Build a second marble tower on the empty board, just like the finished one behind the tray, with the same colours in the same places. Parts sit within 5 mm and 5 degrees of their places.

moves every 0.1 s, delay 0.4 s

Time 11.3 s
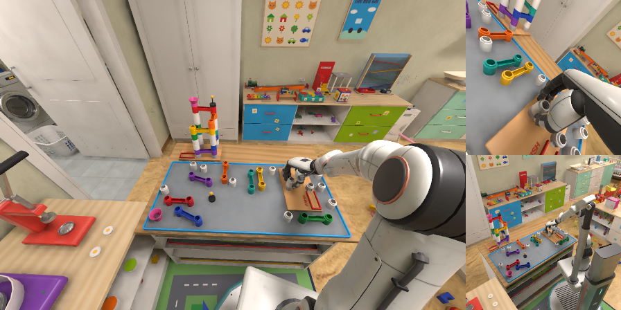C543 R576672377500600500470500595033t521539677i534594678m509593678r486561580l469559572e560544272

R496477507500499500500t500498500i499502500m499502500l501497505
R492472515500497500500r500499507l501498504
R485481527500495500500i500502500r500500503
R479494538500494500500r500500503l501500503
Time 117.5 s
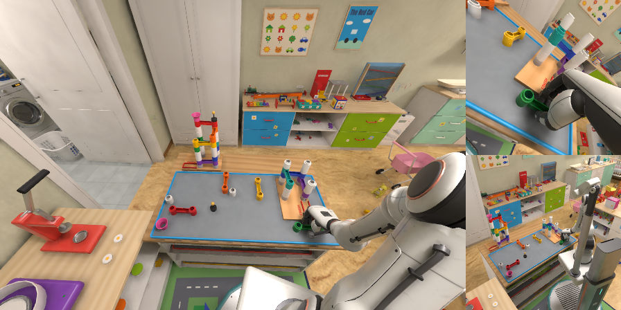C543 R595707333501600500504500600017t521547676i534586678m509586678r486557589l470557579e575548272

R498466509r499501496l500501497
R498461516
R497458521499500501500
R497458526r500502498l500501499
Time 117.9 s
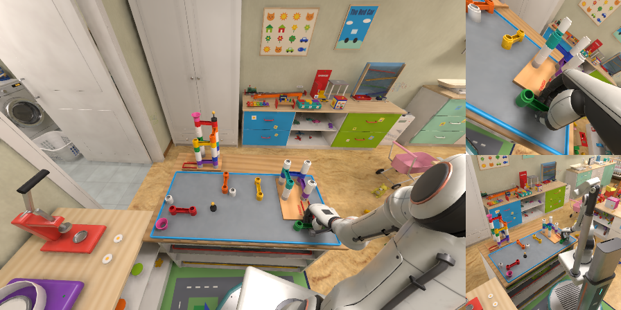C543 R594702333501600500504500600017t521547676i534586678m509586678r486558584l470558575e572546269

R497459529
R495461533
R495464536
R495468540
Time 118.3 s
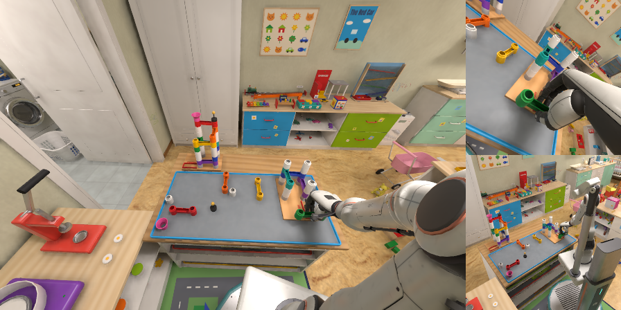C543 R594684341501600500504500600017t521547676i534586678m509586678r486558581l469559573e561540258

R495473542
R495479539
R496483534
R496489525
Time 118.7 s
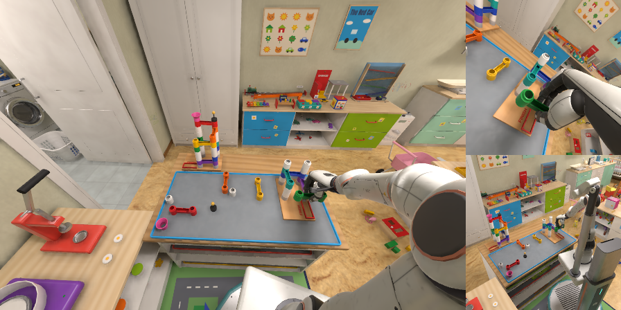C543 R592667357501600499504501600017t521547676i534586678m509586678r486560579l469560572e555539254

R497493518
R499497509
hold
hold
